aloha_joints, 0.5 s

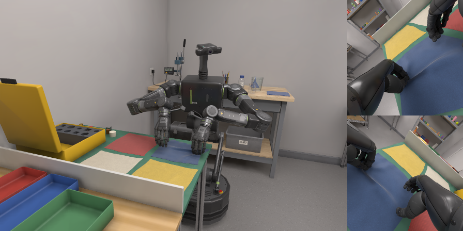R joints 78 35 -66 109 45 -81 58, 553 -85 822, 1 8 -100, 99 16 2, 60, tips 15 10 124, 21 84 125, 4 84 126, -12 85 122, -28 87 110. L joints 75 35 -68 109 41 -79 60, 552 80 796, 2 -7 -100, -99 16 -3, 0, tips 13 -52 119, 21 -57 126, 3 -58 124, -13 -53 121, -27 -55 109. Torso joints 170. Base. Camera 1588 303 1307, -91 -31 -29, -33 95 2
[1.313, 0.607, -1.194, 1.903, 0.711, -1.377, 1.053, 0.00, 0.013, -0.052, 0.119, 0.021, -0.057, 0.126, 0.003, -0.058, 0.124, -0.013, -0.053, 0.121, -0.027, -0.055, 0.109, 1.353, 0.614, -1.151, 1.908, 0.782, -1.418, 1.020, 0.62, 0.015, 0.010, 0.124, 0.021, 0.084, 0.125, 0.004, 0.084, 0.126, -0.012, 0.085, 0.122, -0.028, 0.087, 0.110, 0.170, 0.000, 0.000, 0.000]

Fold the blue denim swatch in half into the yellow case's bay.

[1.340, 0.607, -1.173, 1.919, 0.742, -1.415, 1.049, 0.00, 0.020, -0.077, 0.102, 0.019, -0.034, 0.114, 0.005, -0.047, 0.120, -0.013, -0.052, 0.121, -0.027, -0.054, 0.109, 1.353, 0.614, -1.151, 1.910, 0.781, -1.419, 1.022, 0.62, 0.015, 0.010, 0.124, 0.021, 0.084, 0.125, 0.004, 0.084, 0.126, -0.012, 0.085, 0.122, -0.027, 0.087, 0.110, 0.170, 0.000, 0.000, 0.000]
